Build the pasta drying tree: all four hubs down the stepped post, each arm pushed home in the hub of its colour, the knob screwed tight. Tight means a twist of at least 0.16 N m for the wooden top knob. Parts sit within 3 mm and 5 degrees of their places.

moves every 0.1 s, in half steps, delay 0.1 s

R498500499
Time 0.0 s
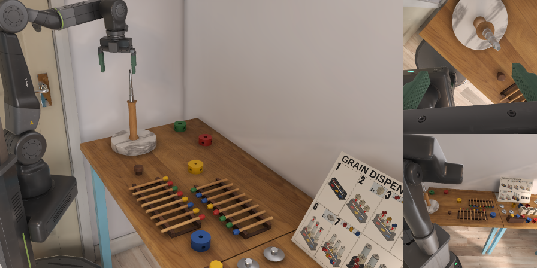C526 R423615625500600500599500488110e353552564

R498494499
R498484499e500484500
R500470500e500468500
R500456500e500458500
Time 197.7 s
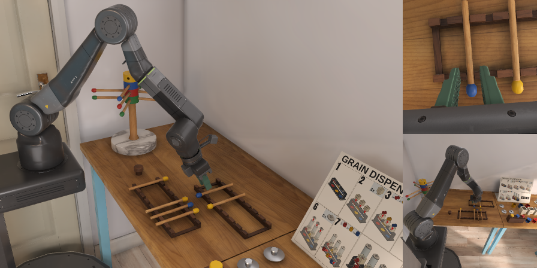C526 R509685538535591521552500414026e440554547

hold
R509504509
R523514517
R539530526
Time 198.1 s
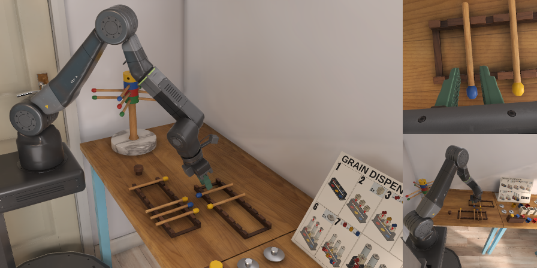C526 R510685539535591521552500414026e440554548

R546542529
R536540523
R518526513500500500500
R505510504
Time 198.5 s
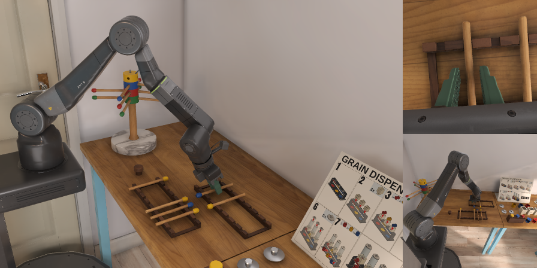C526 R519694544535591521552500414026e448562551

hold
hold
R497498501500500500474
hold
hold
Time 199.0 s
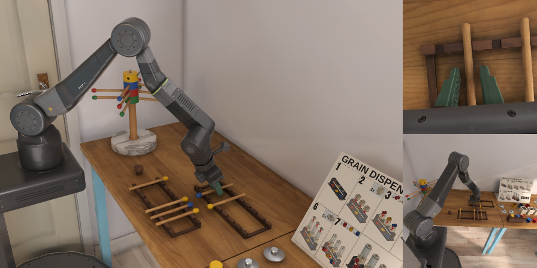C526 R519695544535591521552500414026e449564551

hold
hold
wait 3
R499486502
R497470501
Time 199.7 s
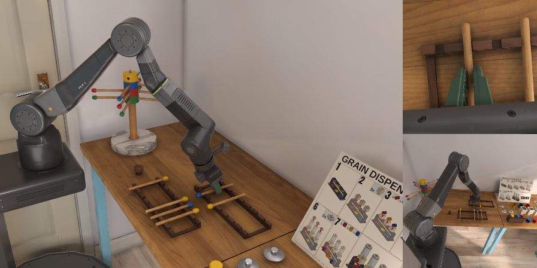C526 R519695544534592521552500414009e449564551

R494442504
R489420510500502500500
R474404528500508500500
R457398549500512500500
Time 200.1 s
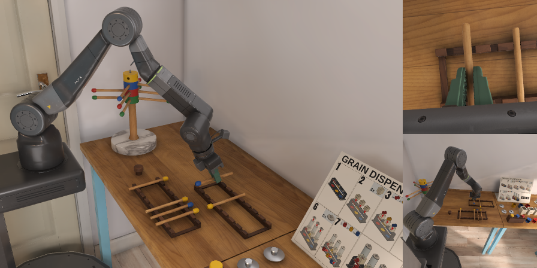C526 R518681546535591520550500414009e443556552

R442400562501514498500
R433408567500516500500
R428416569500516500500
R425420570500516500500
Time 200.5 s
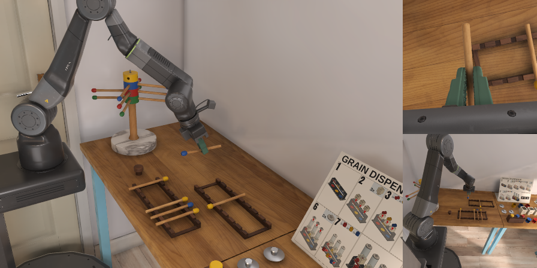C526 R505660559537591516540500408009e424540561

R421422570500518500500
R417424568502518501500
R415426567502516501500
R415428567499516502500
